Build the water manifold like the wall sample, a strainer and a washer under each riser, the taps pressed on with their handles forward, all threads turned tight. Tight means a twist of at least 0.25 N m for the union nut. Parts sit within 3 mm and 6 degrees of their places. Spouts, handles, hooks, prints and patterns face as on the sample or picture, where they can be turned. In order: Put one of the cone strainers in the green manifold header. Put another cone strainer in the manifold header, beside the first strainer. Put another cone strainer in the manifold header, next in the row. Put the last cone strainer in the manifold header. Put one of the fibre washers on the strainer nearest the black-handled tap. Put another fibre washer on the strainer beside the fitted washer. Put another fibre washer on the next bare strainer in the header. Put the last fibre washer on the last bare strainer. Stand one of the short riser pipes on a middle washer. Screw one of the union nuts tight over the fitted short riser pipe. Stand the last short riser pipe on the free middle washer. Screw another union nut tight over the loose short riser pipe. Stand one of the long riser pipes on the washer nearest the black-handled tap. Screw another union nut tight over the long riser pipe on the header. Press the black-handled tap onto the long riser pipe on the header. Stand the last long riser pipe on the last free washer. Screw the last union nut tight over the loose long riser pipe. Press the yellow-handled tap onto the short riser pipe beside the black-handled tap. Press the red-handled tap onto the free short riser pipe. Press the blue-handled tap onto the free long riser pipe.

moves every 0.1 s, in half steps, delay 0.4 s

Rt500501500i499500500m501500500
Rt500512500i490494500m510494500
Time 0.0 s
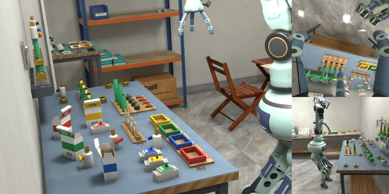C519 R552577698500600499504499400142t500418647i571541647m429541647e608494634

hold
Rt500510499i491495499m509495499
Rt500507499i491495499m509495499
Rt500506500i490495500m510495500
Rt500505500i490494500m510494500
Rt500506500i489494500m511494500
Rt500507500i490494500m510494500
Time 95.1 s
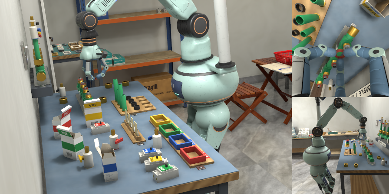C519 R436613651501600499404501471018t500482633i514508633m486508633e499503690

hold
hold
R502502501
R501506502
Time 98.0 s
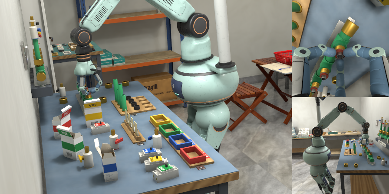C519 R429629651500600499404500471018t500481633i514507632m486508632e489514687

Rm503498498
Rt500501499i499499499m501499499
Rt500499500i501500500m499500500
Rt500497500i503502500m497502500
Rt500495500i505503500m496503500
Ri505504500m495503500
Ri504503500
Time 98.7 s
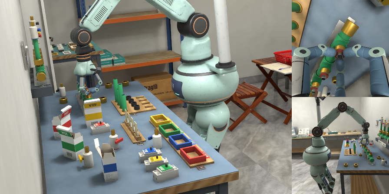C519 R429629651500600499404500471018t500481633i514507632m486508632e489514687

hold
hold
hold
hold
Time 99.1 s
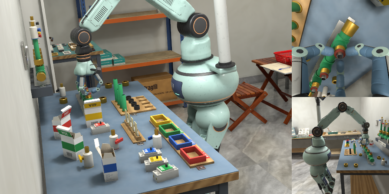C519 R429629651500600499404500471029t500477633i519510632m481511632e489514687

hold
R500498500
R500492500
R500482500
R500468500
R500456500
R500450500
R500448500
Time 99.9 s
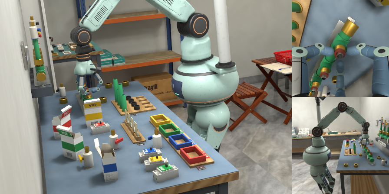C519 R429628651500600499404500471031t500476633i521511632m480512632e489514687

R500458500
R500472500
R500486500
hold
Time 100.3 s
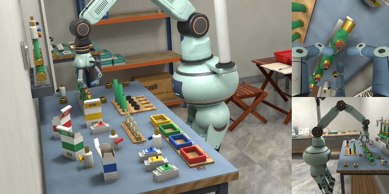C519 R429619651500600499404500471031t500476633i521511632m480512632e492510689

hold
hold
Rt500499501i501501501m499501501
Rt500489509i509506509m490506509
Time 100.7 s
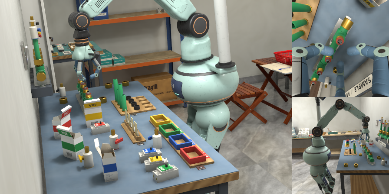C519 R429612651500600499404500471031t500476633i521511632m480511632e495507690

Rt500472515i527516516m472516516
Rt500454512i537522513m462522513
Rt500459505i539523504m461523504
Rt500471498
Rt500487498
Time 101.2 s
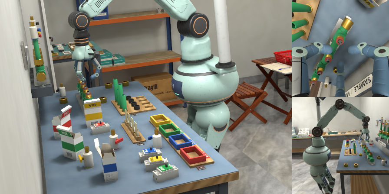C519 R429612651500600499404500471045t500469639i526515639m474515639e495507690

Ri504502499m496502499
hold
R502500499500498500500t500510500i492495500m508495500
R511500499502492501500t500513500i490494500m510494500
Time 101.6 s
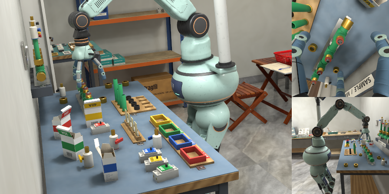C519 R429612651500600499404500471142t500421647i568540647m431540647e495507690

R520500498502486501500t500511499i491495499m509495499
R525500495500484500500t500507499i491495499m509495499
R525500495498484499500t500505500i491494500m509494500
R525498495500486500500t500505500i490494500m510494500
R524500497500486500500t500506500i490494500m510494500
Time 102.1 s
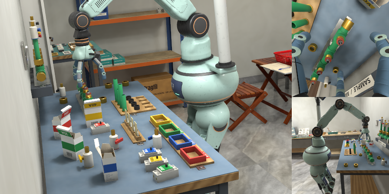C519 R430612651500600500405500468130t500427647i563537647m437537647e495507690

R524500497500484500500t500507500i490494500m510494500
R525500495500484500500t500508500i490494500m510494500
R525500495501484498500t500508500i490494500m510494500
R524500497501484498500t500509500i490494500m510494500
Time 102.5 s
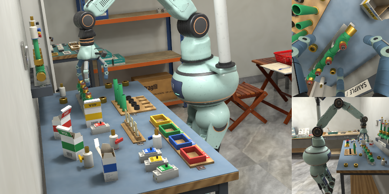C519 R436612650500600500410500457107t500436647i552530647m448530647e498504690

R522500496500484500500t500509500i490494500m511494500
R525500495500484500500t500510500i489494500m511494500
R525500495500486500500t500512500i489494500m511494500
R525500495500484500500t500512500i489494500m511494500
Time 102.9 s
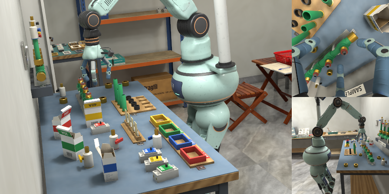C519 R441612649500600500416500446082t500445647i540523647m460523647e501502690

R524498497500484500500t500512500i495497500m505497500
R524500497500484500500t500512500i495497500m505497500
R523500494500484500500t500512500
R525500495501484498500t500502499i494496498m506496498
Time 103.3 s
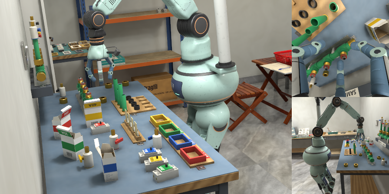C519 R446612648500600500423500437054t500458647i527516647m473516647e504500690

R524500497501486498500t500502500i499499500m501499500
R524500497500486500500t500503499i497499499m503499499
R525500495500484500500t500507499i494497498m506497498
R525500495500484500500t500499500i500501500m499500500
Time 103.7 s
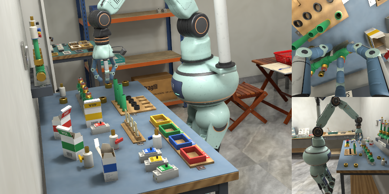C519 R452612648500600500431500427033t500474647i520512647m480512647e507498690

R522500496500484500500t500500501i503502501m497502501
R522500496500484500500
R524500497500484500500
R525500495500486500500
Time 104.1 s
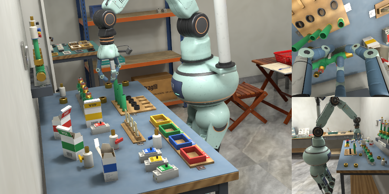C519 R457612647500600500440500420023t500478646i516509646m484509646e510496690

R525504495501486498500
R520508496501486498500
R516514496500488500500
R513520498500492500500
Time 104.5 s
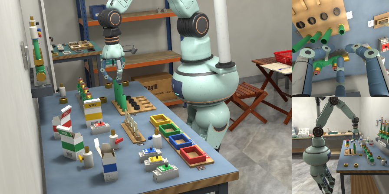C519 R462612646500600500450500413027t500478647i518511646m482511646e512494690

R506524500500496500500
R502524501
R500522500
R500520500
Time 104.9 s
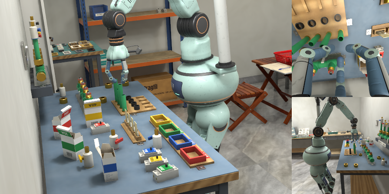C519 R467614645500600500460500409028t500478647i519511646m481511646e514494690

hold
hold
hold
R502512499
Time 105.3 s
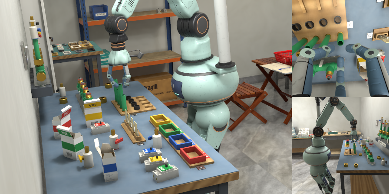C519 R468619645500600500461500408028t500478647i519511646m481511646e512496688

R502526499
R501544498
R501552498
R500548500
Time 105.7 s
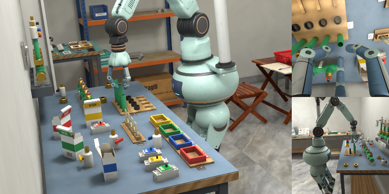C519 R468620645500600500461500408028t500478647i519511646m481511646e512496687

R500538500
R500528500
R502518501
R500508500
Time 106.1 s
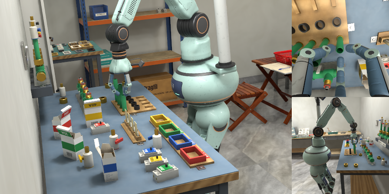C519 R468629644500600500461500408028t500478647i519511646m481511646e508500684

R500502500
hold
hold
Rt500505500i496497500m504497500
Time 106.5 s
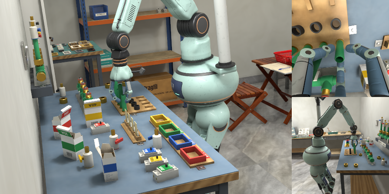C519 R468636644500600500461500408028t500478647i519511646m481511646e505504681

hold
Rt500506500i496497500m504497500
Rt500505500i496498500m504498500
Rt500501500i496498500m501500500
Rt500502499i498499499m502499499
Rt500507497i493496496m508495496
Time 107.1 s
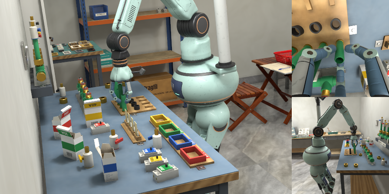C519 R468636644500600500461500408021t500482647i516509647m484509647e505504681

Rt500512494i488493492m514492492
R500496500t500510495i489493494m512492493
R500486500
R500472500
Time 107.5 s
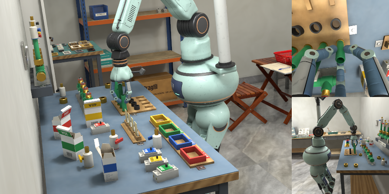C519 R468636644500600500461500408018t500484647i514508647m485509647e505504681

R498454501
R494434505
R488416507500498500500
R475410513
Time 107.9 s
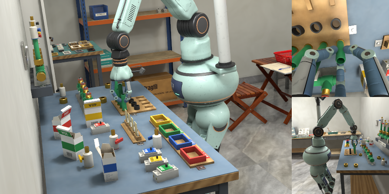C519 R468635645500600500461500408015t500485646i513508646m486508646e505503681

R461412524500496500500t500510495i488493493m513492493
R443426535500494500500t500512494i486492492m515491492
R430446545501492498500t500513494i485491491m516490491
R420468549501490498500
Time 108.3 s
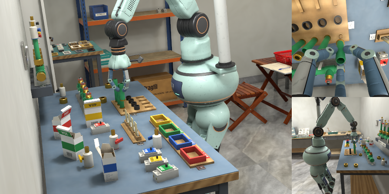C519 R467621645500600500462500408015t500485646i513508646m486508646e511496687

R413488553502490501500
R412502555501490502500
R412508557502490501500
R417508554502492501500
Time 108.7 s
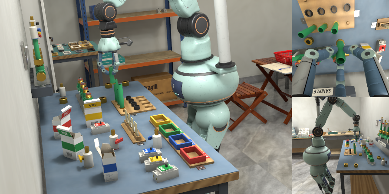C519 R455605653500600499466500406015t500485646i513508646m486508646e512493695

R425508546499492502500
R443510535499494502500
R466514521
R484514510502498501500
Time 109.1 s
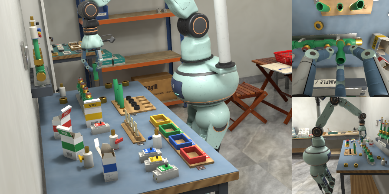C519 R436603664501600500473500404014t500485646i513508646m486508646e503497698

hold
R498500499499500502500
hold
R502500501
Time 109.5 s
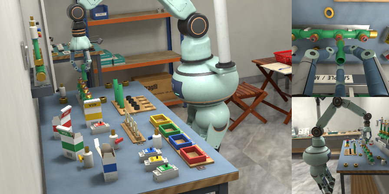C519 R423606672501600499477500403014t500485646i513508646m486508646e495503700

hold
hold
R500502500
R502506501
